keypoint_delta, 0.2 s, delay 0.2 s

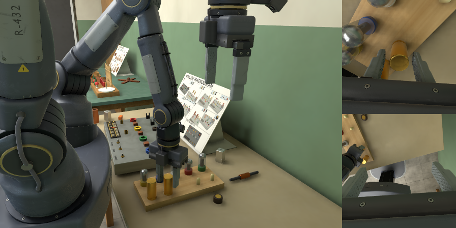R 97 115 461, 0 100 0, 22 0 -97, 110. L -6 469 656, -1 100 0, 85 0 -52, 45. Base. Camera 538, 0 35 94, 100 -1 0

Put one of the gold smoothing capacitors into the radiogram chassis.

R500500500 L499501501482500511521501487 B500500500
